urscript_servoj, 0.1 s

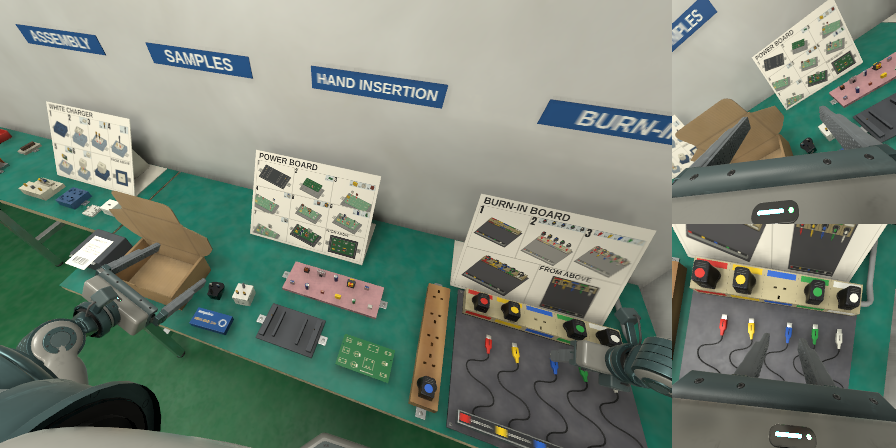R joints 57 71 -100 113 38 -49 -112, 493 -447 98, 34 -3 -94, -6 -100 1, 52. L joints -22 5 51 128 66 -65 113, 404 487 240, 91 -7 -42, -24 -90 -37, 128. Torso joints 944. Base. Camera 128 20 838, 64 18 -75, 27 -96 0
servoj([0.9934, 1.2463, -1.7425, 1.9710, 0.6642, -0.8466, -1.9501]) # right
rq_move(151) # right
servoj([-0.3891, 0.0845, 0.8961, 2.2367, 1.1449, -1.1357, 1.9767]) # left
rq_move(0) # left
set_torso([0.944])
set_base([0.000, 0.000, 0.0000])

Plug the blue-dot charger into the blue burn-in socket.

servoj([0.9076, 1.1856, -1.7256, 2.1360, 0.4628, -1.0084, -1.7273]) # right
set_base([0.000, 0.000, 0.0001])
